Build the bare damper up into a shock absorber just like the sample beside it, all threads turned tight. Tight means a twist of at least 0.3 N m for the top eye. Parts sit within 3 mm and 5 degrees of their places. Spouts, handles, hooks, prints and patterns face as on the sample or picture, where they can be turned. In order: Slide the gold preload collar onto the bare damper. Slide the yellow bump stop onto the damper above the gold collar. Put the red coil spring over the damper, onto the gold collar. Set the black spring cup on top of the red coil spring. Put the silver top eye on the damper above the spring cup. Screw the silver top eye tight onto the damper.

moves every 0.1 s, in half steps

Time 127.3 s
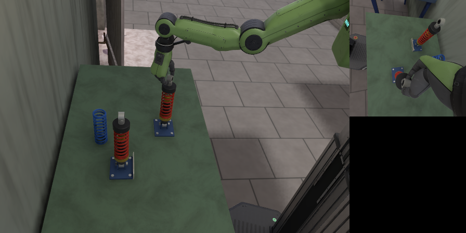C540 R508651489538581544449559437013t515526624i515564625m507544565r490541558e571592473

R493502511503614498500m500501498r500501498
R496500514503616498500
R499500514503616498500
R502500515504614500500t503513497i502486496m500500499r499501499
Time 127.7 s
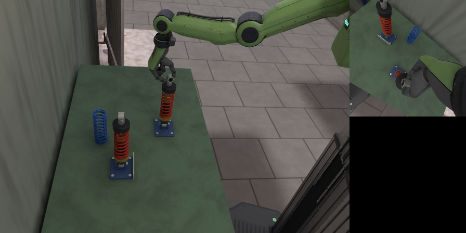C540 R508651490560580508421560489013t515526624i515563625m507545564r490542557e568588477

R505500513504614500500
R510500513504612500500
R511500510504602500500
R510500506503584501500
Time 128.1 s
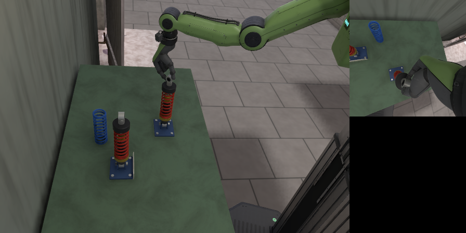C540 R508651491544581461442559557013t515526624i515564625m507545563r489543556e573593480

R508500502503550501500
hold
hold
hold
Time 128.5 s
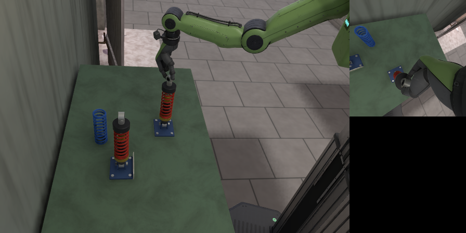C540 R508651491538581456451558565013t516526624i515564625m507545563r489543556e575595480

R501502497499498498500t501506498i501493498
R501500497499490498500t500501500i500500501
R499500494499458498500t500499500i500502500
R497502490496424498500t500497500i500502500
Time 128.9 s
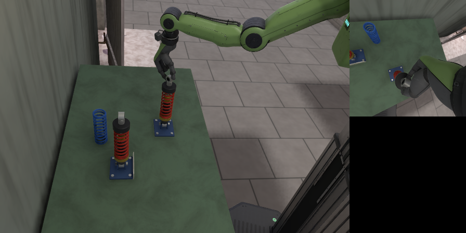C540 R508651491547581464438559552015t516525624i515566626m507545563r489543556e574594480

R495502487496402498500t500496500i500503499
R495500484495390499500t499494500i500507500m500500502r500499502
R500500484495384499500t499497500i500507500m500499506r501498506
R501498486496384500500m500498507r501497507
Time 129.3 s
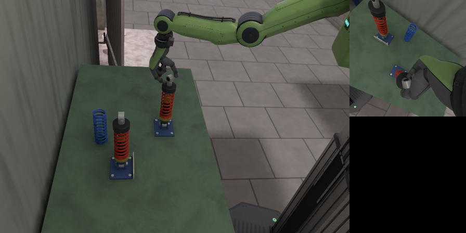C540 R508651490561579502421561497023t515520624i515573626m507544566r490542559e569589478

R505498488495384503500i501501500m499499507r500498506
R507500489495382503500i500499500m499500505r500499504
R509502492497384502500
R510500494498384504500
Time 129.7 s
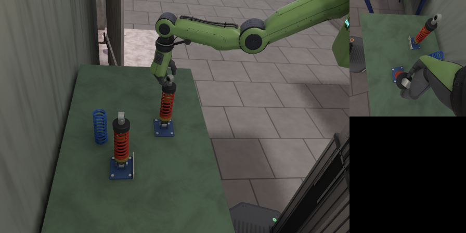C540 R509651490531582549458558430024t515520624i515574626m506543573r490540565e571592474

R514500496498382504500
R514500501499384505500t500504500i500495500m500500501r500500501
R512500505500384504500i500494500
R510500506500386504500t500504500i500494500
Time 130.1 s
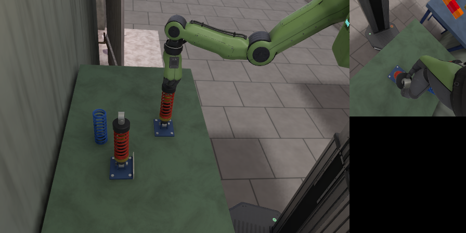C540 R510651490486582555516557419019t515522624i515571626m506543574r490540566e578600470

R509500507502396503500t500501500i500494500
R507502508502414503500t500498500i500494500
R504500507501450502500t500499500i500498499
R501500506500484500500t500507499i501492498m500501499r500501499
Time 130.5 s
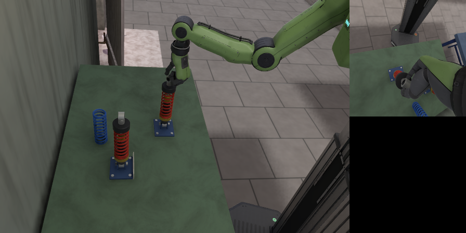C540 R510651490454581537559559444017t515523624i515566626m506543574r490540566e584605470

R499500505500498500500m500501498r500501498
Rt500507499i501492498m500500498r500500498
Ri501491498m500500498r500500498
R498500501500508500500t501507499i502490498m500500498r500500498
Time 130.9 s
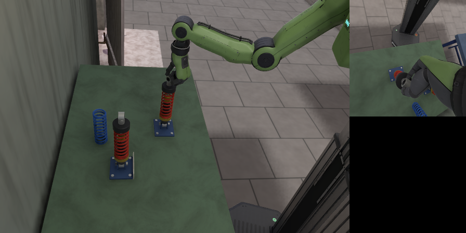C540 R510651490455581537559558444013t515526624i515565625m506544571r490540564e584605470

R496500500500532500500t501508498i502489497m500500498
R493500500499562498500t501511498i501487497r500500498
R490500499498586497500t502512497i501486496m500500499
R487500498500604496500t504513497i502485496m500500499
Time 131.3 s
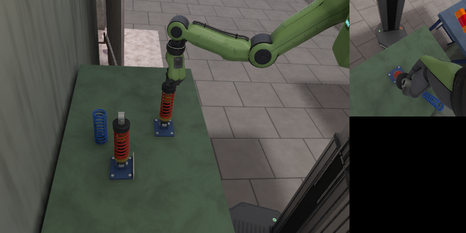C540 R510651489474582551533557425012t513527624i515565626m506544570r490541562e580602470

R486502499500610496500t504513497i503484495m500500498r500501499
R488502503500610496500t504514496i503482494
R489502504502610496500t503516496
R490502506502610496500t504517495i503481493m500500499r500500499
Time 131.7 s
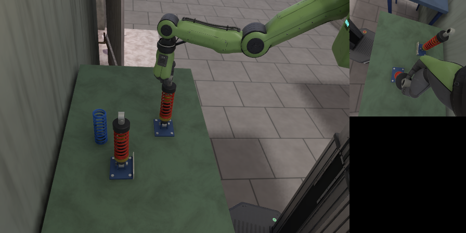C540 R509651489528582551463558427012t514527624i515564625m506544568r490542561e573595472

R493502509502602496500t504518495
R496502509503592498500t504520494i503480493m500500499r500500499
R498502508503578498500
R501500509503566498500t505522493i503478492m500500499r500500499
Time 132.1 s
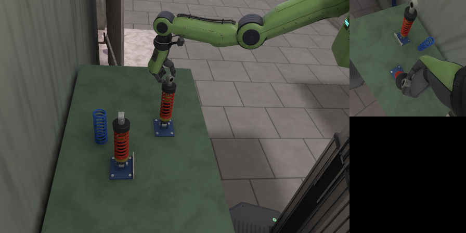C540 R508651490554580526428560464012t514527624i516563625m506544567r490541560e569589475

R502500511503560498500t505524493
R502502511503560498500t505524492i504476491m500500499r500501499
R503500510503560498500t505526491i504475490
R506500510502560499500
